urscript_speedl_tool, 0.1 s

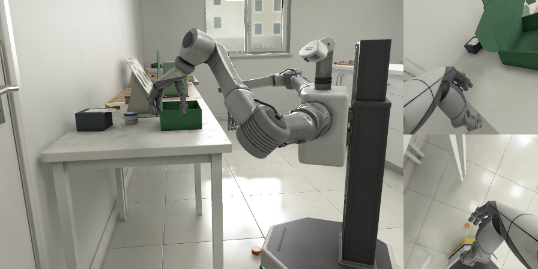R 153 401 1886, -15 59 -80, 8 81 58, 75, tips 11 5 134, 25 97 135, 7 97 135, -11 97 131. L -106 184 1074, 0 100 0, 93 0 -37, 75, tips 11 -5 134, 25 -96 135, 6 -97 135, -11 -97 131. Base. Camera 1096, -1 24 97, 100 3 0

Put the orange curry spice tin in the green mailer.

speedl(in_tool([0.012, 0.161, 0.149, 0.43, 0.57, 1.15]), a=5) # right
rq_move(66) # right
set_thumb([0.000, 0.000, 0.000]) # right
set_index([0.000, 0.009, 0.000]) # right
set_middle([0.000, 0.000, 0.000]) # right
set_ring([-0.001, 0.012, 0.001]) # right
speedl(in_tool([0.000, 0.000, 0.000, 0.00, 0.00, 0.00]), a=5) # left
rq_move(71) # left
set_thumb([0.000, 0.000, 0.000]) # left
set_index([0.000, 0.000, 0.000]) # left
set_middle([0.000, 0.000, 0.000]) # left
set_ring([0.000, 0.000, 0.000]) # left
set_base([0.000, 0.000, 0.00])
